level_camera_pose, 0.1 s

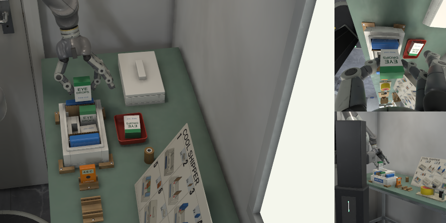R -228 1218 1390, 17 94 -28, 97 -11 22, 49, tips 0 -37 176, 30 96 176, 0 35 178, -30 95 176. Base. Camera 1394, 3 69 72, 100 -4 0
R443805598517594472597489522049t500500500i500500500m500500500r500500500 B500500500

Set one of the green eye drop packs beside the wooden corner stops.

R439805610517594472597490522034t500507498i500499501m500488498
